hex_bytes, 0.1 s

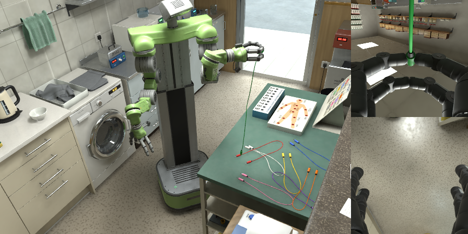R -304 1170 1390, 3 100 3, 71 0 -71, 126, tips 18 -74 147, 18 74 147, -18 74 147, -18 -74 147. L 351 625 1385, 97 0 23, -23 0 97, 6, tips 19 12 131, 18 -10 131, -18 -6 129, -18 6 130. Base. Camera 2111, -5 57 82, 100 9 0

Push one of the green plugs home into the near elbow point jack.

800800800800800800000800800800800800800800800800800800800800800800800800800FFF800800800800800800800800800800800800800800800
